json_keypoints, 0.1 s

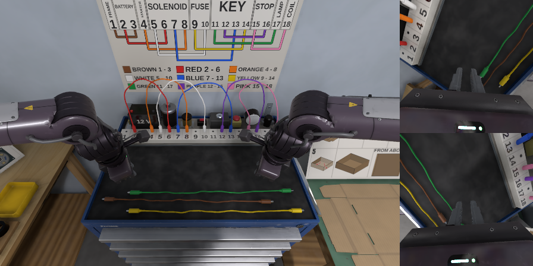R 478 -182 76, 29 5 -96, 89 -38 25, 18. L 472 212 76, 29 -3 -96, -87 -42 -25, 18. Base. Head 0 46. Camera 136 0 584, 70 0 -72, 0 -100 0
{"right": {"points": [444.1, -188.0, 190.6, 461.5, -175.2, 71.1, 495.4, -189.5, 80.5]}, "left": {"points": [437.0, 215.2, 191.3, 455.1, 203.8, 71.7, 488.3, 219.7, 81.2]}, "base": [0.0, 0.0, 0.000], "head": [0.002, 0.797]}

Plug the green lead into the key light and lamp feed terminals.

{"right": {"points": [438.7, -215.3, 185.7, 444.9, -216.2, 64.4, 480.7, -226.4, 72.2]}, "left": {"points": [430.4, 197.1, 186.2, 437.4, 198.4, 65.0, 472.5, 210.6, 73.1]}, "base": [0.0, -0.1, 0.000]}
